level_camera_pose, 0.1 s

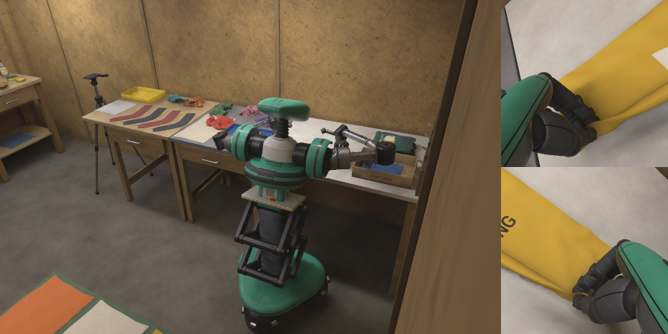R 454 1136 1901, -12 99 -10, 41 14 90, 0, tips 14 40 124, 20 52 126, 4 50 125, -13 47 122, -28 49 109. L 146 1136 2060, -2 99 -16, -50 -15 -85, 0, tips 15 -40 125, 25 -51 126, 4 -53 126, -13 -47 122, -28 -49 109. Base. Camera 1164, -3 53 85, 100 5 0
R614784725488599490541514590000t500500500i500500500m500500500r500500500l500500500 L537784765498599484450485415000t500500500i500500500m500500500r500500500l500500500 B500500500

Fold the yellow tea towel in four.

R614784725493600502542502591000t505531485i499480491m500491495l500501500 L536784765505600495449498414000t504467484i494517492m501511495r500499500l500499500
